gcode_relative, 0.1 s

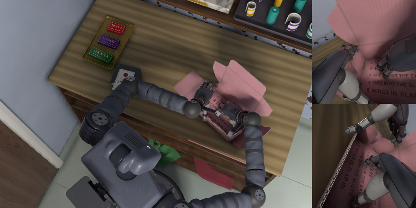R 569 -32 15, 2 2 -100, 9 100 2, 96, tips 14 -9 124, 21 99 126, 3 107 124, -12 101 122, -28 100 105. L 551 65 64, 19 -15 -97, -87 -48 -10, 96, tips 14 37 106, 21 -129 107, 4 -130 109, -12 -131 104, -31 -124 85. Base. Camera -53 -334 1749, 23 31 -92, 74 -67 -4

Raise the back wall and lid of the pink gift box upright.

T1 G91 G1 X0.0 Y0.0 Z0.0 A0.0 B0.0 C0.0 S81.7
T2 M100 (middle) -0.8 -0.8 -0.9
